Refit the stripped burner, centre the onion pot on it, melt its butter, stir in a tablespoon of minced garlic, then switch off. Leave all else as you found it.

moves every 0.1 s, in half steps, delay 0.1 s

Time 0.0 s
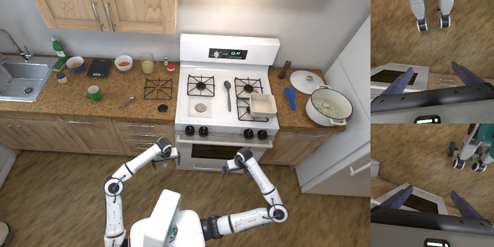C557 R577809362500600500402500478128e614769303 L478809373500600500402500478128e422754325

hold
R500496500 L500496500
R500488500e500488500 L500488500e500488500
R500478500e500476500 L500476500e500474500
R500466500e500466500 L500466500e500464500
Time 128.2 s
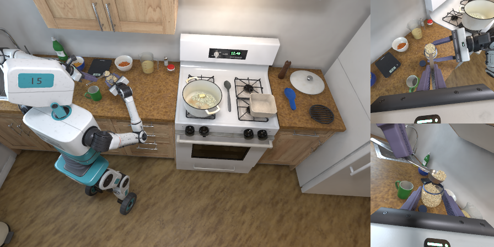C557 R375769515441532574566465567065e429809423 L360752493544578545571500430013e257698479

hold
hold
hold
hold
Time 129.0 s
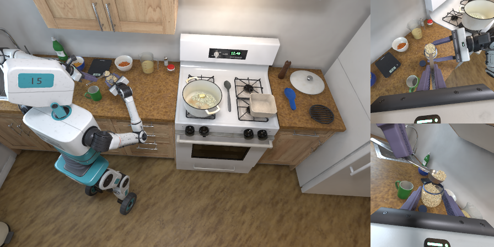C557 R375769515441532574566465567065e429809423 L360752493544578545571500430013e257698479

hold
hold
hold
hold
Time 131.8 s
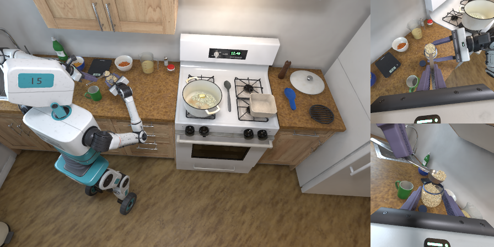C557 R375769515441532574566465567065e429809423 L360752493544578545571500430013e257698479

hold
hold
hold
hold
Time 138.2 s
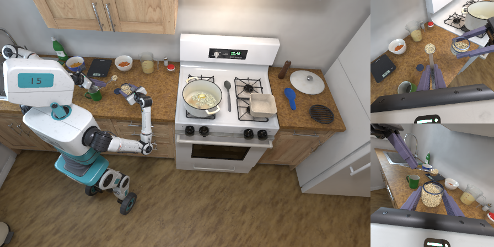C557 R404772493436534569569488571065e440811405 L370768497547572551574501432013e269699486

R578508447492500506500e522496455 L534574513505496497500
R575506447492500506500e520492459 L534574513505496497500
R575506447493500505500e519492462 L534574513
R576508448495500506500 L534576513502498496500
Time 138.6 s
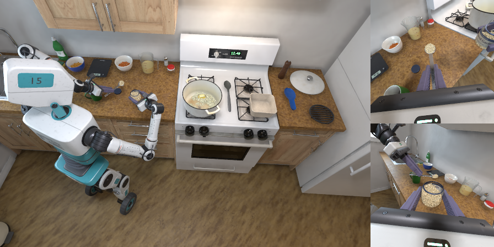C557 R421774481434534567570495571065e445811395 L378785500547570555576501435013e285702491

R571508452495500506500e523486457 L531574512504496495500
R542504470495500503500e521486468 L527574510505496497500
R515500490 L523572508503498498500
L515572507e546550516
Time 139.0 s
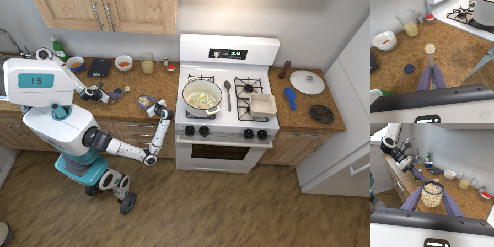C557 R433775472433534566570500571065e449808387 L385802502547567557577501436013e300712497

L508572504e539548514
L504570502e531550512
L500568500e525550511
L500554500
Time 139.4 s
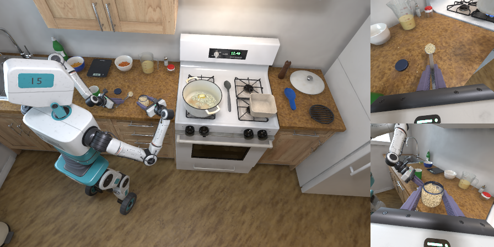C557 R433775473433534566570500571065e449808387 L387818503547567558577500436013e309724500

L499538498
L497522500
L500510500500498500523
hold
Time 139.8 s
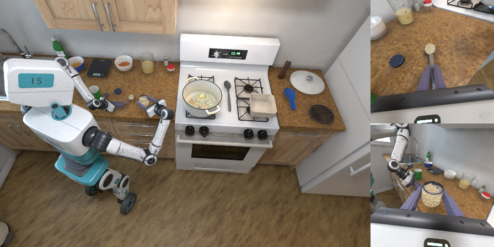C557 R433775473433534566570500571065e449808387 L387826503547567558577500437013e312731502

L500500500
hold
hold
hold
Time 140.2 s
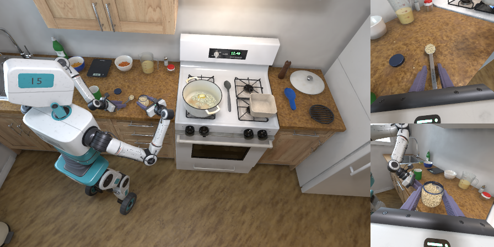C557 R433775473433534566570500571065e449808387 L387826503547567558578500437036e312732502

hold
hold
hold
hold
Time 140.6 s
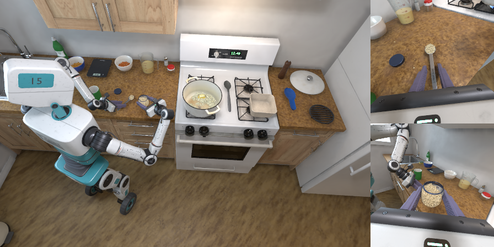C557 R433775473433534566570500571065e449808387 L387826503547567558578500437036e312732502

hold
hold
hold
hold
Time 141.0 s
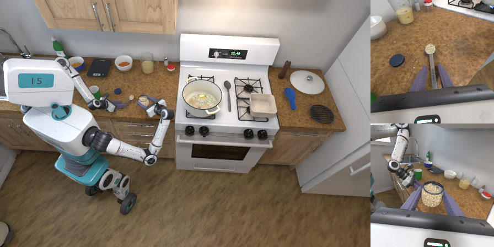C557 R433775473433534566570500571065e449808387 L387826503547567558578500437036e312732502

hold
hold
hold
hold
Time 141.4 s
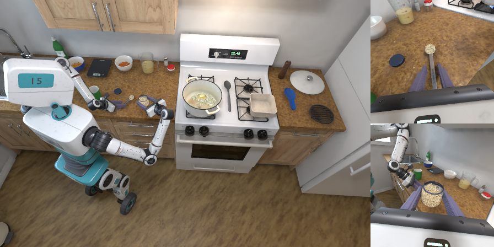C557 R433775473433534566570500571065e449808387 L387826503547567558578500437036e312732502

L498456504e484464494
L494420512498500501510e460430489
L482434533485500513500
L471468552468500528522
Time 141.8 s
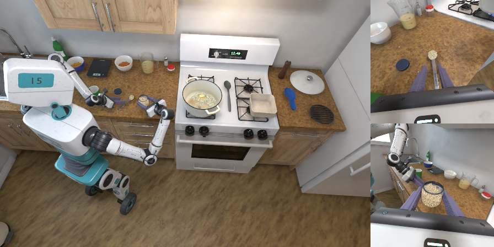C557 R433775472433534566570500571065e449808387 L386815505545569556578501437036e308724501

L467486565460498531500
L465494569460498531511
L462496571459500532500
L460496572455500534511
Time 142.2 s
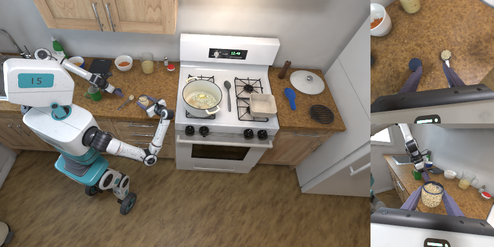C557 R433775473433534566570500571065e449808387 L378812521526590534579501438069e295715499

L460498565459500532500
L466498556464500528500
L470496548470500524500
L485496528483500514500
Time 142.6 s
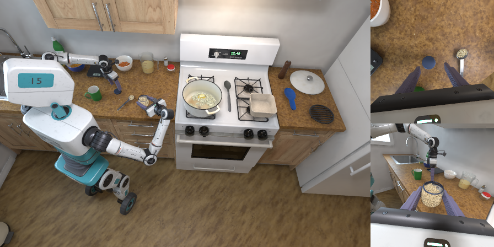C557 R433775473433534566570500571065e449808387 L370811534504600504579500438080e298725504

L495498511
hold
hold
hold
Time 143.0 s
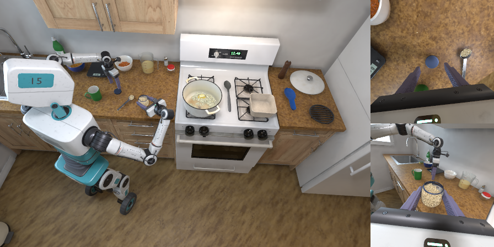C557 R433775473433534566570500571065e449808387 L369811537500600500579500438080e303729504

hold
hold
hold
hold
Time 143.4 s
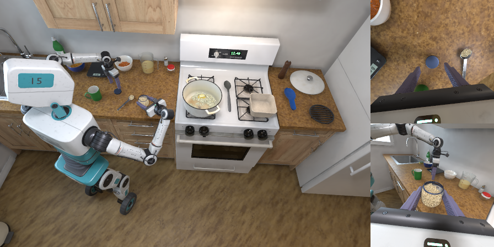C557 R433775473433534566570500571065e449808387 L369811537500600500579500438080e303729504

hold
hold
hold
hold
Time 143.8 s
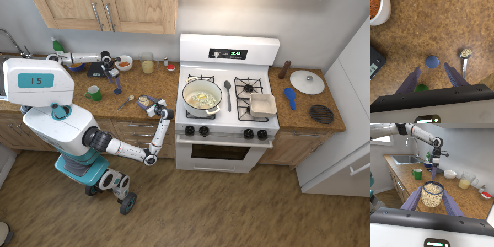C557 R433775473433534566570500571065e449808387 L369811537500600500579500438080e303729504

hold
hold
hold
hold
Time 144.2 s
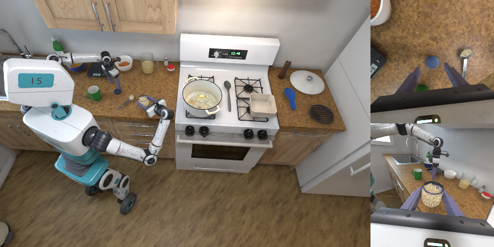C557 R433775473433534566570500571065e449808387 L369811537500600500579500438080e303729504

hold
hold
hold
hold
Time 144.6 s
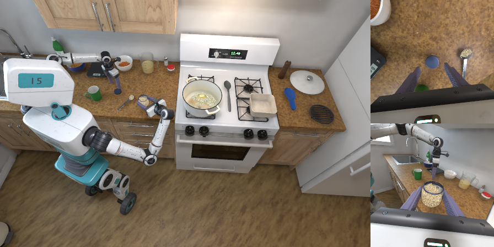C557 R433775473433534566570500571065e449808387 L369811537500600500579500438080e303729504

hold
hold
hold
hold
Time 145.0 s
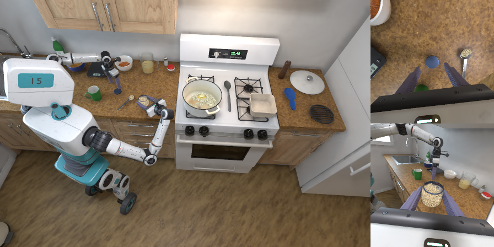C557 R433775473433534566570500571065e449808387 L369811537500600500579500438080e303729504

hold
hold
hold
hold
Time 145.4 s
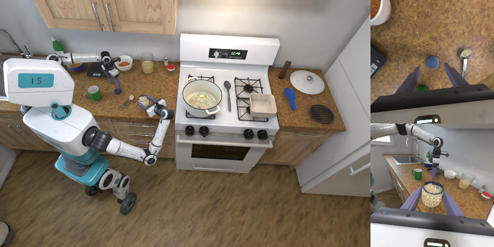C557 R433775473433534566570500571065e449808387 L369811537500600500579500438080e303729504

hold
hold
hold
hold
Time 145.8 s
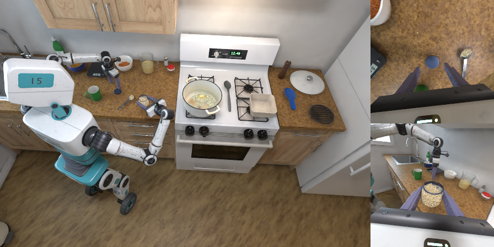C557 R433775473433534566570500571065e449808387 L369811537500600500579500438080e303729504

hold
hold
hold
hold
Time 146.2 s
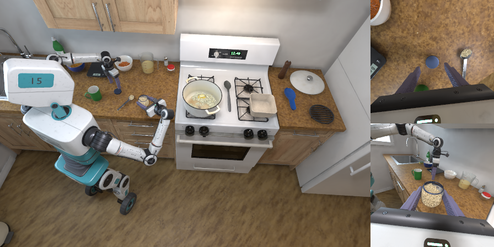C557 R433775473433534566570500571065e449808387 L369811537500600500579500438080e303729504

hold
hold
hold
hold
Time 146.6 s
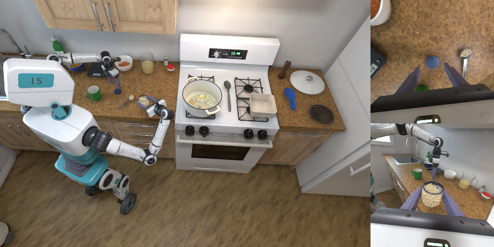C557 R433775473433534566570500571065e449808387 L369811537500600500579500438080e303729504

hold
hold
hold
hold
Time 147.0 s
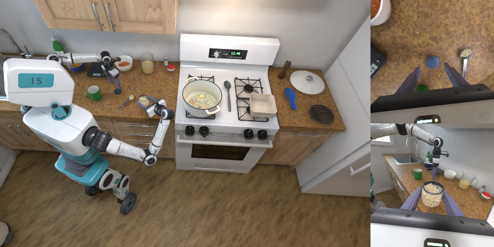C557 R433775473433534566570500571065e449808387 L369811537500600500579500438080e303729504

hold
hold
hold
hold
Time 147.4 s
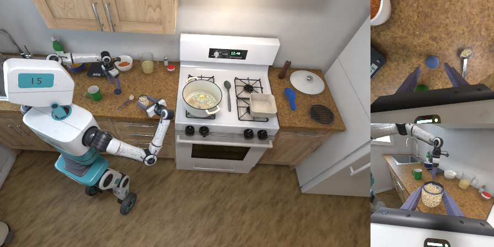C557 R433775473433534566570500571065e449808387 L369811537500600500579500438080e303729504

hold
hold
hold
hold
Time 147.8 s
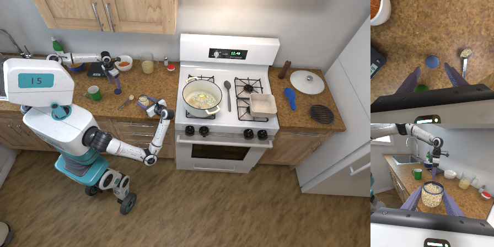C557 R433775473433534566570500571065e449808387 L369811537500600500579500438080e303729504

hold
hold
hold
hold
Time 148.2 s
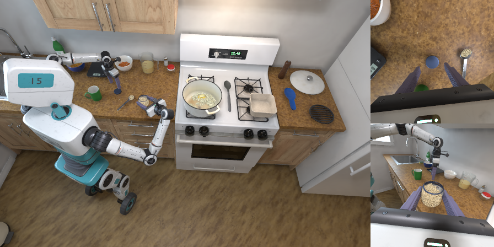C557 R433775473433534566570500571065e449808387 L369811537500600500579500438080e303729504

hold
L514498471512500489493
L530498442527502479485
L537494427533502474500
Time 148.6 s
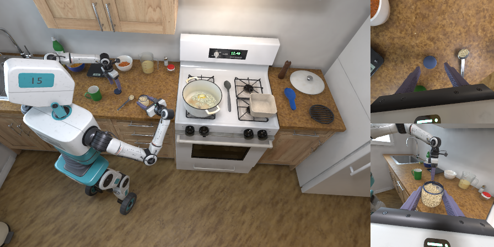C557 R433775473433534566570500571065e449808387 L370811534503600504579500438080e301727504

L539494423533500474478
L539496421533500474500
L538494419532502472492
L537494420530502474500
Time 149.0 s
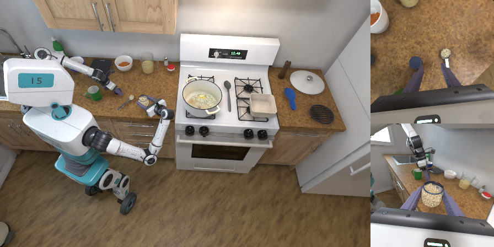C557 R433775473433534566570500571065e449808387 L380809516525591533578501438050e297713498

L536494423531502475500
L526494447522500482500
L512496482506500491500
hold
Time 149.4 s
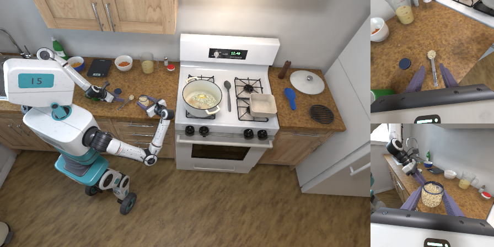C557 R433775472433534566570500571065e449808387 L386808502539579548577501437050e306706491

L500500503
hold
hold
hold
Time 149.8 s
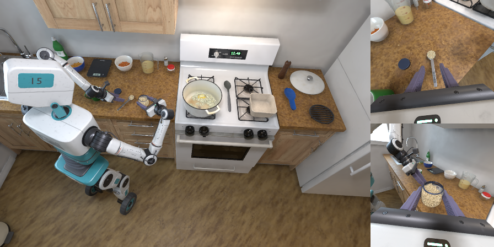C557 R433775473433534566570500571065e449808387 L386808502539579547577500436050e306707491

hold
hold
hold
hold
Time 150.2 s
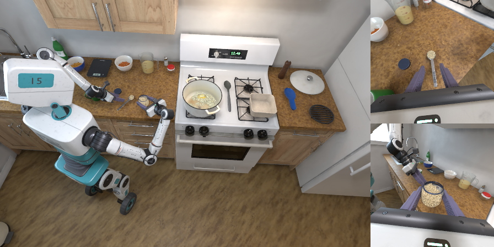C557 R433775473433534566570500571065e449808387 L386808502539579547577500436050e306707491

hold
hold
L500528503510500493491
L502554506518500487484
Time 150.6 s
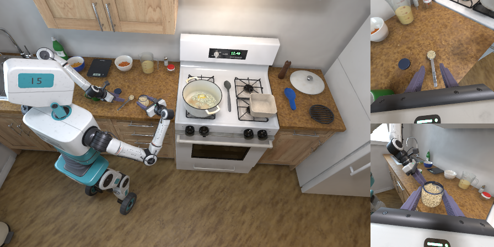C557 R433775473433534566570500571065e449808387 L386808502539579547577500436050e306707491

L505558504518500484500
L504552502515500487500e540562518
L502546499509500491500e533548511
L500538497
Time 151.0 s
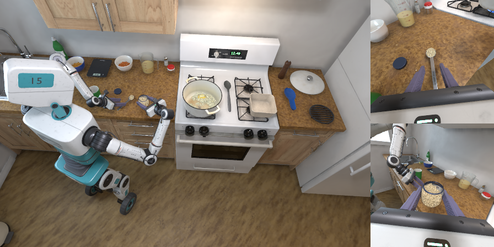C557 R433775473433534566570500571065e449808387 L387821503547567557577500436050e314720496

L500524500
L498512501
hold
L500500500
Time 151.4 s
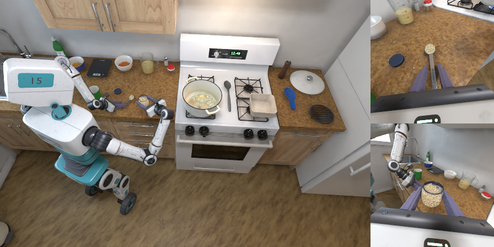C557 R433775473433534566570500571065e449808386 L387826503547567558577500437034e317725498

L500500500500500500466
hold
hold
hold
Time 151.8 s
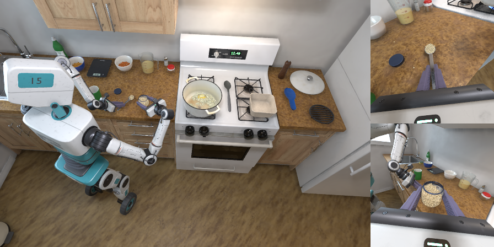C557 R433775473433534566570500571065e449808386 L387826503547567558577500437013e317725498

hold
hold
hold
hold
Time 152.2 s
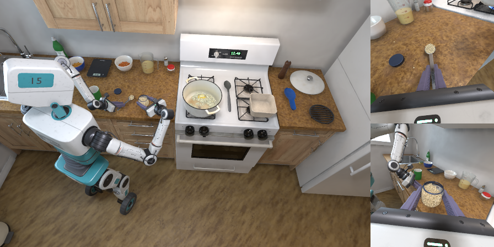C557 R433775473433534566570500571065e449808386 L387826503547567558577500437013e317725498

hold
hold
hold
hold
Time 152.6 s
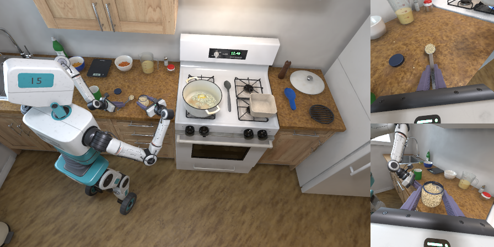C557 R433775473433534566570500571065e449808386 L387826503547567558577500437013e317725498

hold
L500458500497500502500
L499416498496500505500e462422478
L495400496495502506500e451408466
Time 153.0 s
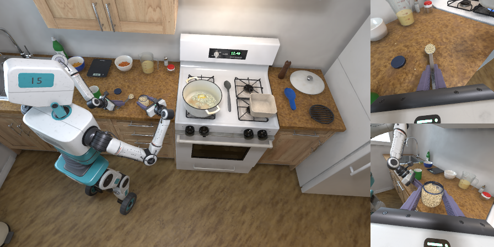C557 R433775473433534566570500571065e449808386 L387820503547568557577500437013e315722497

R495498503502500499500 L491404494493502505500e445416463
R472496522510500490500 L483408490493502505500e437426464
R447494540519500482500 L472410485495502506500e432434463
R435492546524500478500 L463414479495502506500e425442460
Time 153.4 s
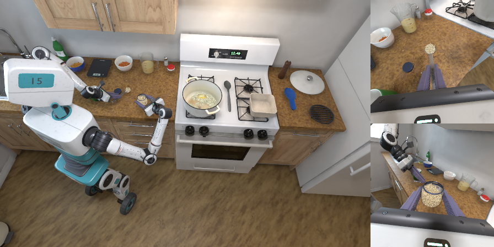C557 R431775475434534567570495571065e449809388 L385801502545572553576500436013e303703490

R435492546524500478500 L457418474492502506500e419452462
R436490548524500478500 L451422473492502506500e414464465
R436490548524500478500 L448424471493502507500
R436492548523500477500 L446424472491500509500
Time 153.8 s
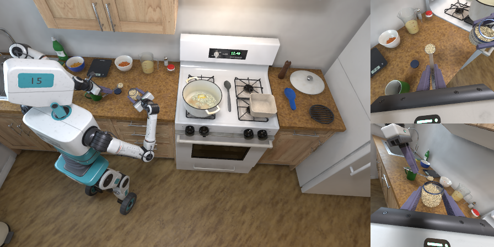C557 R416773485440532573567471568065e443812394 L375782496542577548575500434013e284692481

R436492548523500477500 L448426471491500509500
R436492548524500478500e473512534 L448426471493502507500e427518498
R436492548524500478500e468512535 L446426472493502507500e438532512
R436490548525500477500e469508536 L444426473491500509500e448528510
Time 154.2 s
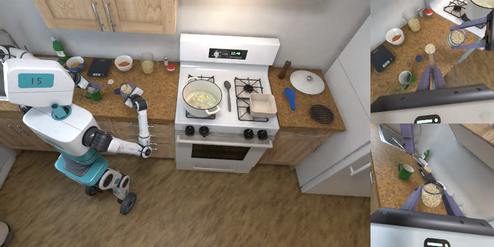C557 R400771498446529579559445560065e439814401 L362763488539582543574500432013e266692477

R436490545525500477500e471506535 L448426475491500509500e463522507
R436490545524500478500e468504535 L458436483488502511500e484518512
R436490548524500478500e467502536 L472456495484502516500e503510515
R437492550523500477500e467502536 L498492514483504517500
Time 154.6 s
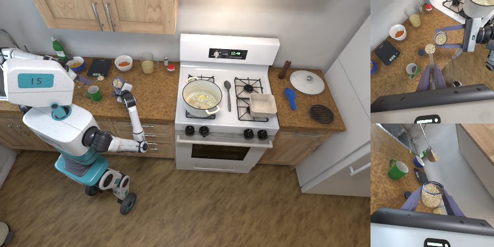C557 R386769508451523584547426548065e432815409 L352748483533588535572500431013e257698479

R441494544522500479500 L521520527483504514500
R462496527514500488500 L519520521491502509500
hold
hold
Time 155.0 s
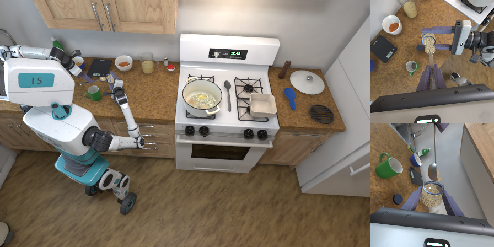C557 R375768516453518587537415537065e425816415 L354750487525593525571500429013e264699484

hold
hold
R501500502
L500500500
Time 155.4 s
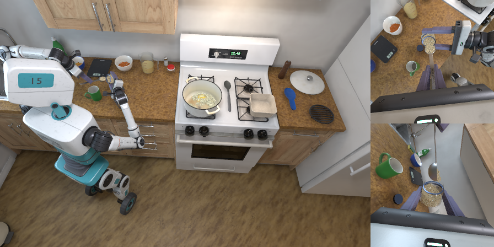C557 R375768516453518587537415538065e425816415 L354750487526593526571500429013e264699484

hold
hold
hold
hold
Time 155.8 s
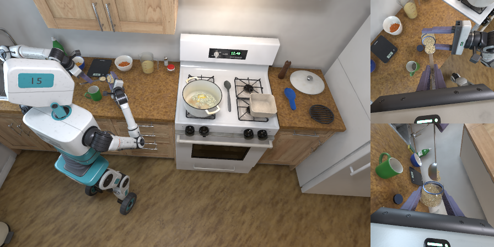C557 R376768516453518587537415538065e426815415 L354750487526593526571500429013e264699484

hold
hold
hold
hold
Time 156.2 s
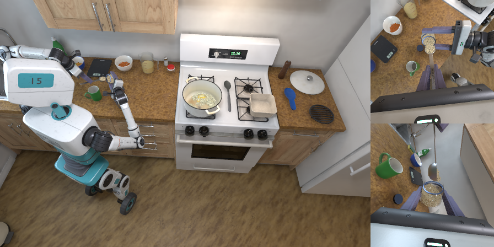C557 R376768516453518587537415538065e426815416 L354750487526593526571500429013e264699484

hold
hold
hold
hold
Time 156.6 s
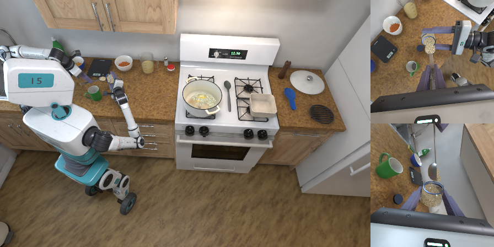C557 R375768516453518587537415538065e426815416 L354750487526593526571500429013e264699484

hold
hold
hold
hold
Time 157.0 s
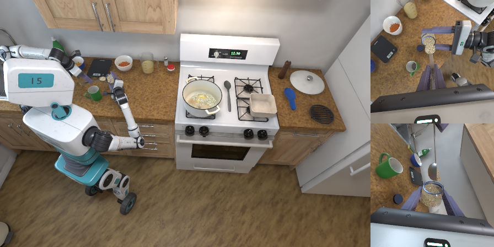C557 R375768516453518587537415538065e425815416 L354750487526593526571500429013e264699484

hold
hold
hold
hold
